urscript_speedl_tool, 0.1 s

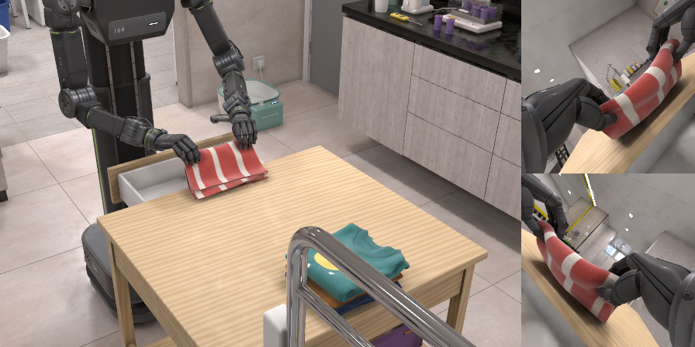R -188 886 1603, 65 66 -38, 57 -75 -34, 9, tips 15 30 103, 18 51 105, 4 51 105, -11 48 103, -23 48 92. L -60 889 1688, 12 67 -74, -10 75 66, 7, tips 13 -32 104, 17 -51 105, 3 -52 105, -11 -49 102, -23 -49 92. Base. Camera 1776, 0 50 87, 100 1 0

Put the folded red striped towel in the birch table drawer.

speedl(in_tool([0.007, 0.032, -0.043, 0.18, -0.02, 0.00]), a=5) # right
rq_move(255) # right
set_thumb([0.000, 0.000, 0.000]) # right
set_index([0.000, 0.000, 0.000]) # right
set_middle([0.000, 0.000, 0.000]) # right
set_ring([0.000, 0.000, 0.000]) # right
set_little([-0.001, -0.017, 0.000]) # right
speedl(in_tool([0.009, -0.025, -0.041, -0.16, 0.05, 0.05]), a=5) # left
rq_move(255) # left
set_thumb([0.000, 0.000, 0.000]) # left
set_index([0.000, 0.000, 0.000]) # left
set_middle([0.000, 0.000, 0.000]) # left
set_ring([0.000, 0.000, 0.000]) # left
set_little([0.000, 0.000, 0.000]) # left
set_base([0.000, 0.000, 0.00])
